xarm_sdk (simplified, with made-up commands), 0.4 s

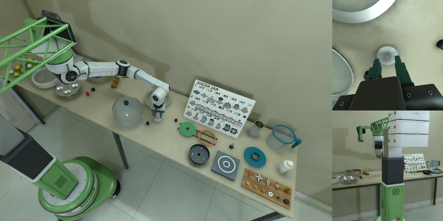R 575 -443 869, 0 1 -100, 33 -94 0, 32. Base. Camera -150 -815 1977, 57 24 -79, 45 -89 4
arm.set_servo_cartesian([574.9, -443.1, 869.1, -179.7, -0.1, 19.6])
arm.set_gripper_position(293)
base.move(0.0, 0.0, 0.0)

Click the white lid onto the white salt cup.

arm.set_servo_cartesian([575.0, -442.9, 864.5, -179.7, -0.1, 20.1])
